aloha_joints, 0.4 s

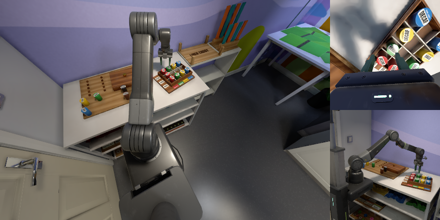R joints 30 64 47 0 70 4, 624 -397 113, 0 0 -100, -55 -84 0, 58. Torso joints 534. Base. Camera -107 -32 720, 46 -23 -86, -44 -90 0
[0.516, 1.112, 0.813, -0.005, 1.214, 0.063, 0.53, 0.534, 0.000, 0.000, 0.000]

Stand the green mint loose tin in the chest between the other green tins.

[0.376, 0.988, 1.081, -0.003, 1.074, 0.204, 0.53, 0.534, 0.000, 0.000, 0.000]
